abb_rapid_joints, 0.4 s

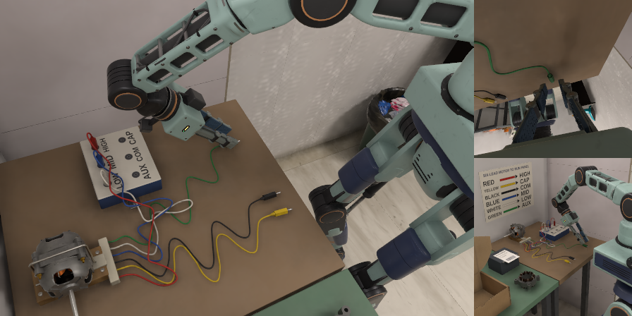R joints 14 78 1 54 -15 92 -14, 462 -170 41, -70 -9 -71, 12 -99 0, 30. Torso joints 406. Base. Camera 641 377 705, -22 -57 -79, -96 25 10
MoveAbsJ [13.6,77.6,1.4,53.6,-15.4,91.9,-14.3], vmax, fine, tool0;
g_MoveTo 30.4;
Set_torso [406.4];
Set_base [0.0,0.0,0.0];

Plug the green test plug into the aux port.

MoveAbsJ [13.5,79.7,1.3,52.1,-15.5,91.2,-14.4], vmax, fine, tool0;
